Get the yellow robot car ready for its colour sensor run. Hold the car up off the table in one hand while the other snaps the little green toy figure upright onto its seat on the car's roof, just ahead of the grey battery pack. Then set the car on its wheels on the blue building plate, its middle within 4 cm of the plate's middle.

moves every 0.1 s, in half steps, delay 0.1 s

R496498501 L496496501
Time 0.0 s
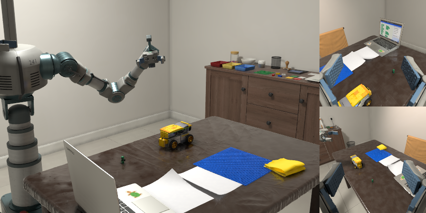C516 R370541586599507511512500401096e303612560 L490571672501507400401513500096e438624748

B500503500
B500512500
B500525499
L508502507 B500538499
B500548499
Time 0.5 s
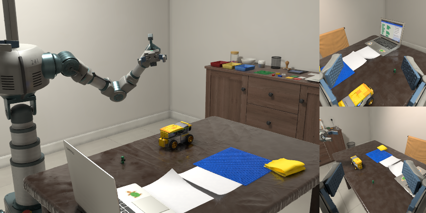C516 R373541588599507511511500401096e307612563 L493569674501508400401514500096e442625751

B500556499
B500560499
R502496503 B500563499
B500562499
B500560499
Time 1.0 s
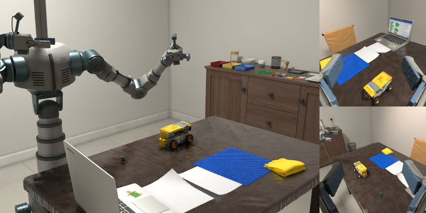C516 R403541607599508511511500401096e333612580 L523571693501507400401513500096e469625767

B499555499
B499549499
B500540499
B500530500
B500518500
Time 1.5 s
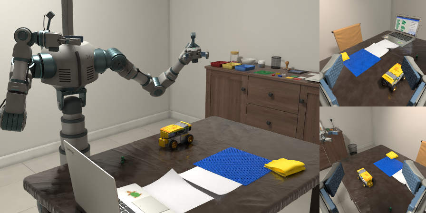C516 R426541622599508511511500401096e356612596 L546571707500507400401512501096e493624782

hold
hold
hold
hold
hold
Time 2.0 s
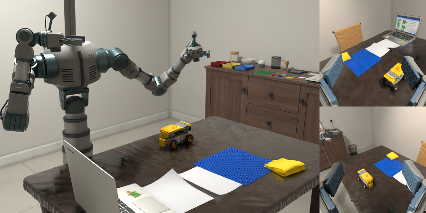C516 R426541622599507511511500401096e358613598 L546570707500507400401513501096e497624785

hold
hold
hold
hold
hold
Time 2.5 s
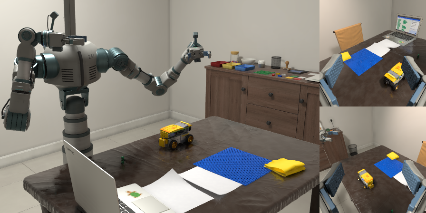C516 R428541623599508511511500401096e360612598 L548571708500507400401513501096e497624785

R502518493498498504500 L493508488506506498500 B500500500
R510542487496494511500 L493522475510512497500
R518564481497492515500 L492534460515514496500
R523578475496492518500 L488542451516518495500
R524588472495492519500e484546525 L484548447518520494500
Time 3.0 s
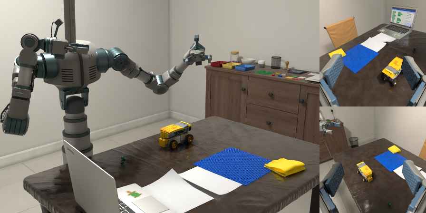C516 R431552620598516515515498401096e357617600 L547577701492516402402514511096e499622785

R525594471495492519497 L480550445518518494500
R527594472495492519500 L478550444518518494500
R527594472495490519493 L473548445519518495500
R527594472495490519500 L472548446519518495500
R525596473493492520496e493524518 L472550446518518494500
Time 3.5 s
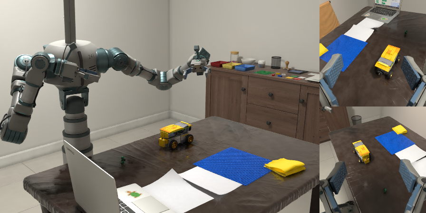C516 R439578612591534522525497403089e352628606 L542592686475533409406515531096e505616783

R525596473493492520500 L470550447516520495500
R526594475495492519496 L468550449518520497500
R526594475493492518500 L468550449518518494500
R526596475495492519496 L464550450518518494500e537438479
R526596478495492519500 L464552452518518494500e538436471
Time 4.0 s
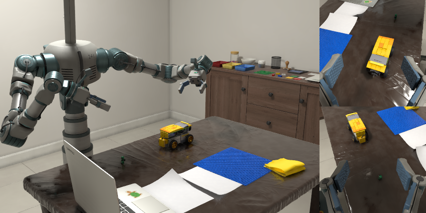C516 R448606605581551527534496406078e350633610 L534607671461549422414512550096e513606779

R525594481493492518496 L467554457518518494500e533464455
R527594482495492519500 L468556461518518494500
R526592485493492520497 L466558463518518494500
R523584490492492519500e529502505 L469554469518520494500
R518574494493492518500 L475548477516518495500
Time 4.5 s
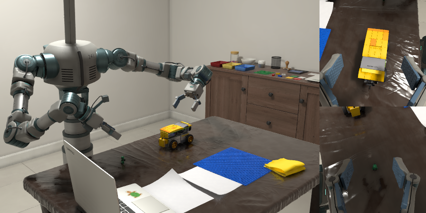C516 R456632600568567531542498409068e354634611 L526624659451564440425505566096e521601766

R514556499497494515500 L479538486515514496500
R508536501496496511500 L487526493510512497500
R502514503496498505500 L492510499506506498500
hold
hold
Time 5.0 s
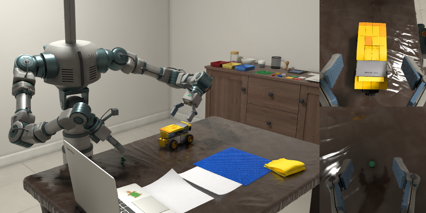C516 R459644600559574531547500412068e359634612 L523632656447570452433500574096e522608755

hold
R497498500
hold
R496496501 L496494501
L496492501
R496496501
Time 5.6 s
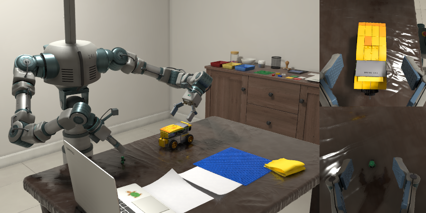C516 R459644600559574531547500412068e358634612 L523632656447570452433500574096e522608756

hold
hold
R505516506500500500488 L492518496499500498495
R511538512500500500477 L489538488499500498491
R511546512 L489544488500500500500
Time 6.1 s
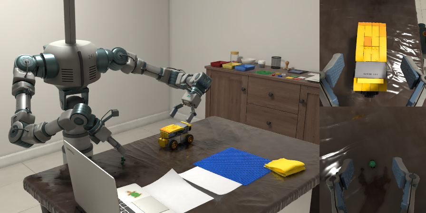C516 R459647601559574531547500412062e358634613 L522635656448571452433500574088e522608756

R509542508500500500479 L490540490500500500495
R505532506 L491530494
R501520504 L493518498
R500508503 L494506499
R498500501 L497500500
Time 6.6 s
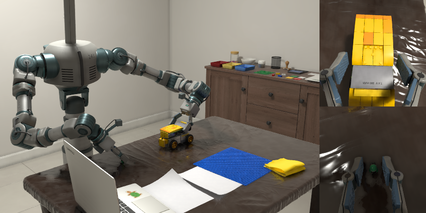C516 R462656602559574531547500412034e359637616 L520644654447570452433500574082e520613754

hold
R497496500500500500466 L498496501500500500460
L497496502500500500460
L497496502500500500460
L498496501500500500460
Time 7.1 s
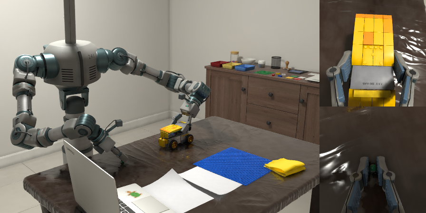C516 R462657602559574531547500412011e359637616 L520644653447570452433500574064e520613754

L497496500500500500490
L497496500500500500490
R498494501 L497492500500498500490
R498474501500506500500 L498480497500496500500
R500450500500512500500e508496497 L496462491500494500500
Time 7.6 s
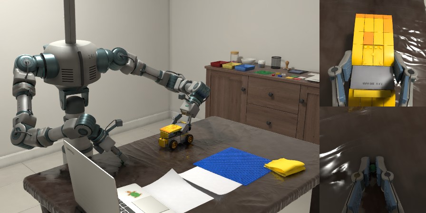C516 R462656602559574531546500411011e359637616 L520644653448570452432500573064e520613754

R504430499499518498500e515490493 L489446476499492498500
R513418500500520500500e523482487 L484440459499492498500
R522408499500522500500e535472483 L479444440500490500500
R530408500500522500500e546466485 L475454428500490500500
R540412500500522500500e556462485 L472464423498490501500
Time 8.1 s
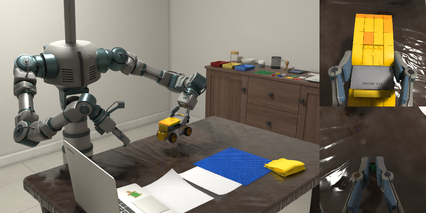C516 R466635602564575519529500404011e363634613 L517631642452571448426500568064e522612747

R550416500500520500500e564458489 L471472422498490501500
R559422498499522498500 L471478419500490500500
R568428496499522498500 L472480418499490498500
R575442496500522497500 L471484419497488500500
R580454497499522498500 L469486420498488501500
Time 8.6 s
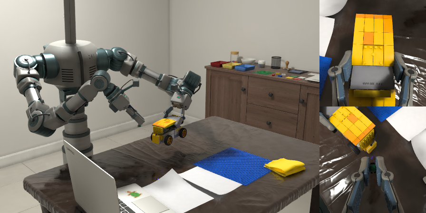C516 R483615601566575507510500400011e380621610 L511625620457571444421500561064e521613727

R575470496499522498500 L473488428500490500500
R563484497499522498500 L477490437499490498500
R545496496499518498500 L482494453499492498500
R529500498499514498500 L486494468498494501500
R512502499499508498500 L492494486498496501500
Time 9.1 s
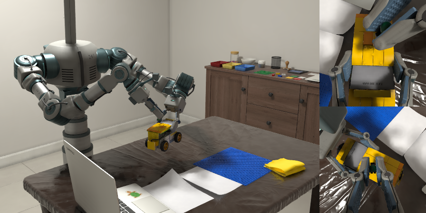C516 R500610600566575494491500400011e396610614 L505624602462571440416500554064e517613710

hold
R496498501 L498494501
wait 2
L497496502
hold
L497496502
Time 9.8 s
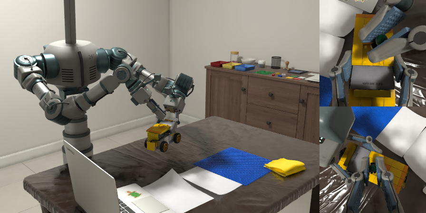C516 R502611600566574492489500401011e397610615 L505624601462570439415500553064e516613708

L497496502
hold
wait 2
R500498503
R505502504
R508508504
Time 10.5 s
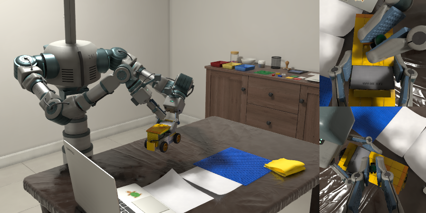C516 R502611600566574492489500401011e397610615 L505624601462570439415500553064e516613709

R505510504e510506513
R500510503
R497510502
R497510502
R498508501
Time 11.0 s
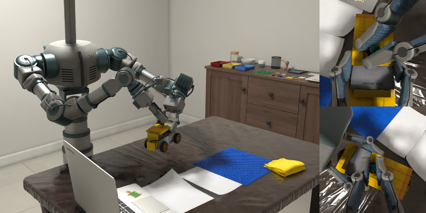C516 R503615600566575492489500401011e398612617 L505624601462570439415500553064e516613709

R497506500
R496506501
R496504501
hold
R497502502
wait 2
R497506502
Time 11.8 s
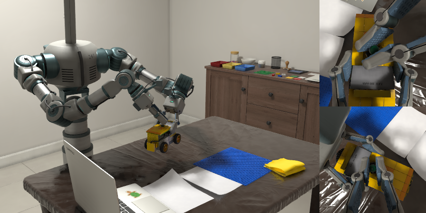C516 R504617600567574492489500401011e398613617 L505625601463570440415500553064e516614709

R497508502
R497510502
hold
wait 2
R497500502
R497496502501500502518
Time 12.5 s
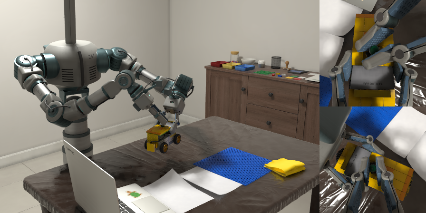C516 R504617600567574492489500401010e397613617 L505625601463571440415500553064e516614709

R497496502
hold
hold
hold
hold
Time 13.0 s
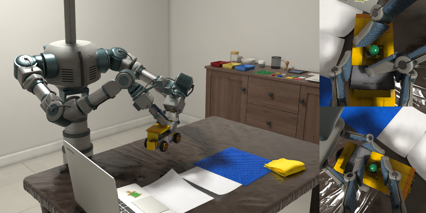C516 R504617600566575493489500401029e398613617 L505624601462570439415500553064e516613709

hold
hold
R480478503
R462458506 L500494503500498500500
R446448508 L511494502500490500500
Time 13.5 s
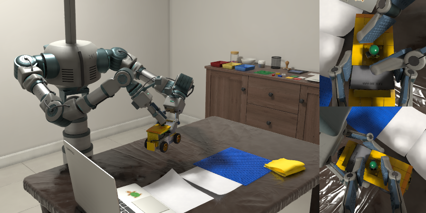C516 R500613601566574493489500401029e396613615 L505624601463570439415500552064e516613709

R436446509500500500508 L527494499500482500500
R430450508 L550496500499476498500
R429454509500500500537e473506485 L572498498500472497500
R434462510 L590500499500468500500
R443472508501500502540 L601502501500468500500
